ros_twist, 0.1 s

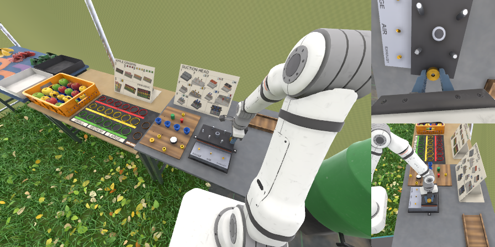R 472 46 108, 0 0 -100, 100 9 0, 29. Base. Camera -3 172 737, 62 19 -76, 29 -96 0

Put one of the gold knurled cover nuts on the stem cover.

twist: {linear: {x: 0.000, y: 0.000, z: 0.009}, angular: {x: 0.00, y: 0.00, z: -2.06}}
gripper: {position: 0.000}
cmd_vel: {linear: {x: 0.000, y: 0.000}, angular: {z: 0.00}}
